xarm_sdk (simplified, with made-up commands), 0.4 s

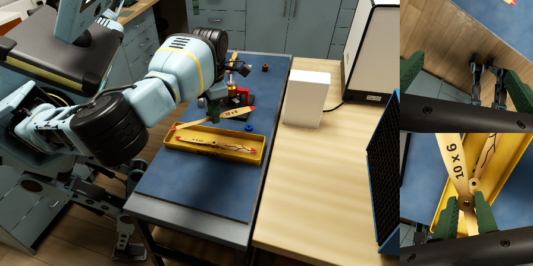R 513 -174 118, 0 -1 -100, 27 -96 1, 23. L 482 298 273, 0 0 -100, 0 -100 0, 110. Base. Camera 502 -753 577, -4 74 -67, 100 -2 -9
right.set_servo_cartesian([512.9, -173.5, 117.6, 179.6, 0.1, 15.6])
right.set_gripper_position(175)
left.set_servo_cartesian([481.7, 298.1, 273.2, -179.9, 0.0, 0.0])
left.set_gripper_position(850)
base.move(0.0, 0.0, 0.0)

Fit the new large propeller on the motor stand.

right.set_servo_cartesian([545.5, -86.7, 156.1, 179.5, -0.2, 41.9])
right.set_gripper_position(0)
left.set_servo_cartesian([481.6, 298.3, 272.8, -180.0, 0.0, 0.0])
